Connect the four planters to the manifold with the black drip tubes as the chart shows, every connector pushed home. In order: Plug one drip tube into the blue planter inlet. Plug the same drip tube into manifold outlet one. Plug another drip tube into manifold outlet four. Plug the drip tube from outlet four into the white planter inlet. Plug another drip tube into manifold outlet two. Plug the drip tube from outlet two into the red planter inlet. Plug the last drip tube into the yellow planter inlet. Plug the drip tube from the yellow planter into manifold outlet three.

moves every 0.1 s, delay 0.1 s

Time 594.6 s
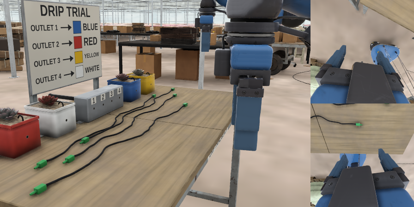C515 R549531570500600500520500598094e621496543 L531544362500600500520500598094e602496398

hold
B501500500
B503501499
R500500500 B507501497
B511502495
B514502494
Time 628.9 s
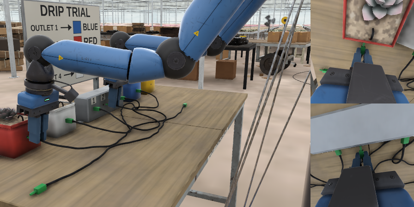C515 R460579531486599506540500591012e549520533 L422579445486599506540500591012e511524439

R494500502 L495499504
R494500503 L494499503
R495499502 L495500502
R497499502
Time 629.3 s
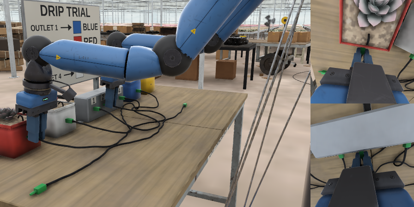C515 R458579531486599506540500592012e546518533 L421579446487599506540500591012e509523439

hold
hold
R497499502 L497500501
R495499502 L495500502
R492499504 L492500503
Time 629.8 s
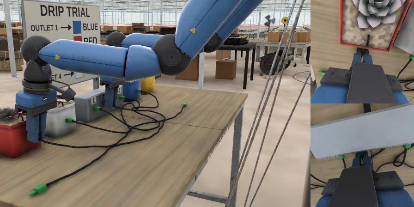C515 R457579531486599506540500592012e545517533 L420579446487599506540500591012e508522440

R489499505 L489500505
R488499505 L488500505
R486500506 L486500506
R486500505 L486501505
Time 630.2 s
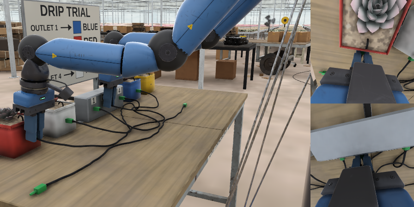C515 R456579532487599506540500592012e542515533 L419579447488599506540500592012e505520440

hold
R493500502 L493501503
R497499501500500502500 L496500501500500501500
R500499500500500501500 L499500500
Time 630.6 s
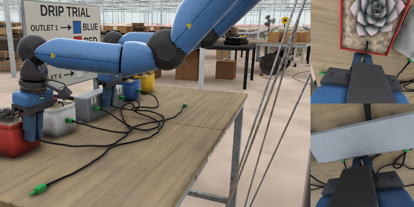C515 R455579532487599506540500592012e541514533 L418579447488599506540500592012e504519440

R502499499 L501500499
R502499499500500500500
L501500500
L501500500500500500500
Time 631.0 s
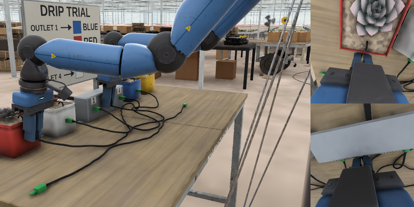C515 R455579532487599505540500592012e543516533 L418579447487599506540500592012e506521440

hold
R501499500 L501500500 B500500500
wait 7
R500499500500500500513 L501500500500500500513
hold
hold
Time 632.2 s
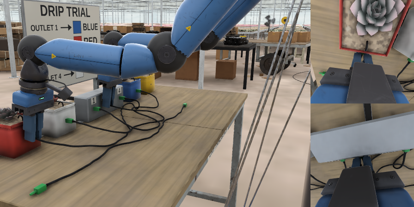C515 R455579532487599505540500592012e543515533 L418579447487599506540500592012e506521440

hold
hold
R501500500
hold
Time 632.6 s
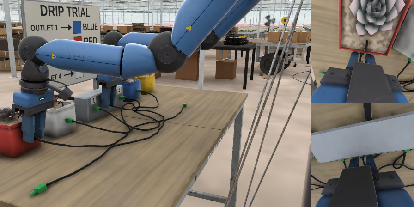C515 R455579532487599505540500592025e543515533 L418579448487599506540500592025e506521440

R504496498 L502496499
R508488496 L506490497
R516481495500502500500 L512483494500499500500
R523474496500504500500 L517475491500498500500
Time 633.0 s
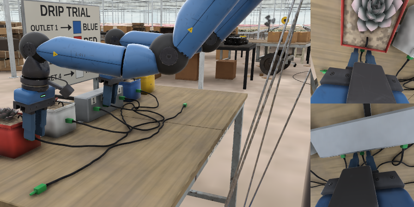C515 R457576531487599505540500592025e545517533 L420576447487599506540500592025e507522440

R530477503500510500500 L517476486500494500500
R537487514500518499500 L513485482500487500500
R543496523500525499500 L510493478500480499500
R546500527500529499500 L509498475500475499500
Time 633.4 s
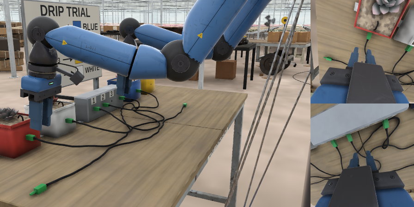C515 R472567534488599508558501581025e555525533 L427568440486599504526500597025e513526438

R548502528500530499500 L509500473500473500500
R549502529500531499500 L510500471499472500500
R550503529500532499500 L510500471499472500500
R550506529500532499500 L510501472500472500500
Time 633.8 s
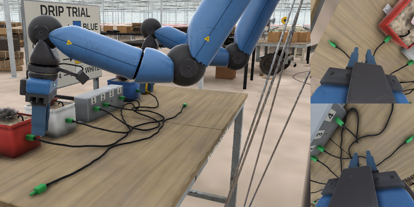C515 R493568547493599512588501547025e571533537 L431568427486599497484500599025e516528435

R549509528500531500500 L509503472500473500500
R549512528500531500500 L509507472500473500500
R548513528500530499500 L510510472500472500500
R547512526500529499500 L510511472500472500500
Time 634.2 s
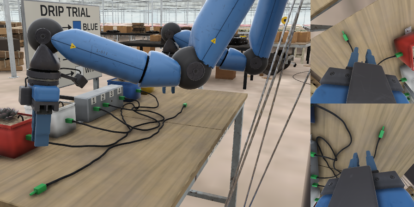C515 R515572559499599513600501501025e589538538 L435570415488599492445500583025e519529432

R538510521501524499500 L509511473500474500500
R526507515501517499500 L509511474499475500500
R514504508500509499500 L507509479499480500500
L505505487500487500500
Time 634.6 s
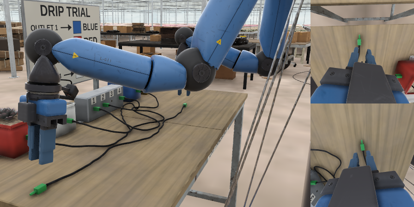C515 R529576567504599513595500470025e600539537 L439575403492599488417500555025e520529428

L503502493500492500500
L501501497
hold
hold
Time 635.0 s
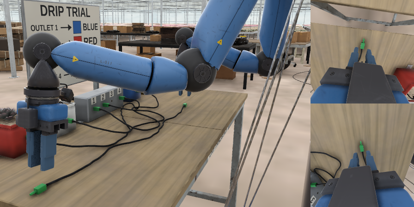C515 R530576568504599513595500469025e601539537 L440576400494599488412500547025e521529427

R500501500 L500501501
R500508501501501500500 L500508501
R500517502501502500500 L500517502
R500523501 L500523502
R500525501 L500525501
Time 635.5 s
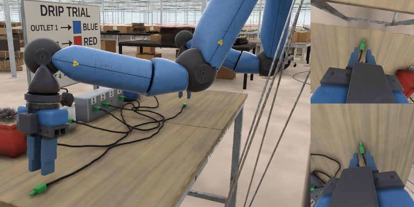C515 R530580568505599513595500468025e601539537 L440580401494599488412500547025e521530428

R501519500 L500519500
R501510500 L500511500
R500504500
hold
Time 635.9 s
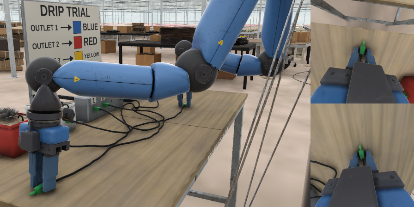C515 R530588568505599513595500467025e603539537 L440588401494599487412500547025e521530428

hold
R500499500500500500475 L501500500500500500475
hold
hold
hold
